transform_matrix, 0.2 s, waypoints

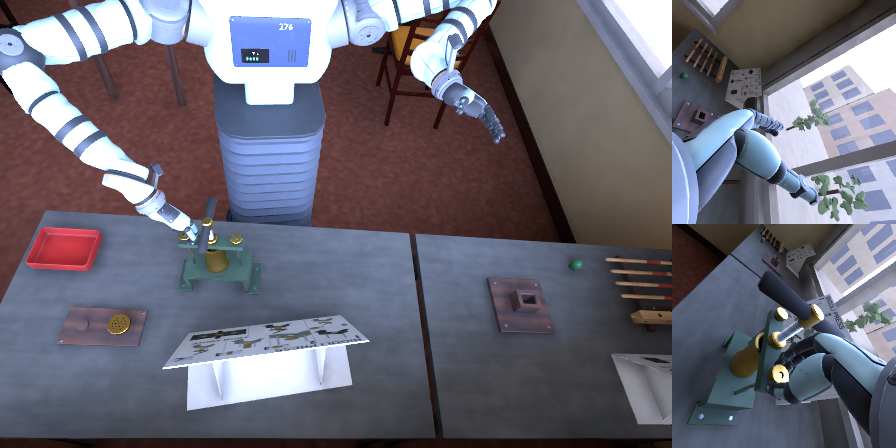R 419 -243 235, 0 -1 -100, 58 81 -1, 19, tips 14 24 104, 20 56 105, 5 56 105. L 457 362 617, 94 -28 17, -33 -88 35, 81, tips 13 10 103, 18 -89 104, 3 -89 105. Base. Camera 954 -74 1094, -52 21 -83, 18 98 13
right matrix: -0.813 0.583 -0.005 0.419 0.583 0.813 -0.008 -0.243 -0.001 -0.010 -1.000 0.235; gripper: 0.019; thumb: 0.014 0.024 0.104; index: 0.020 0.056 0.105; middle: 0.005 0.056 0.105
left matrix: -0.051 -0.328 0.943 0.457 0.386 -0.878 -0.284 0.362 0.921 0.349 0.171 0.617; gripper: 0.081; thumb: 0.013 0.010 0.103; index: 0.018 -0.089 0.104; middle: 0.003 -0.089 0.105
base: 0.000 0.000 0.000

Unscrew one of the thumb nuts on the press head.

right matrix: -0.958 0.286 -0.003 0.419 0.286 0.958 -0.010 -0.243 0.000 -0.011 -1.000 0.235; gripper: 0.005; thumb: 0.012 0.039 0.099; index: 0.019 0.049 0.103; middle: 0.004 0.048 0.102
left matrix: -0.051 -0.328 0.943 0.456 0.387 -0.877 -0.284 0.362 0.921 0.350 0.172 0.617
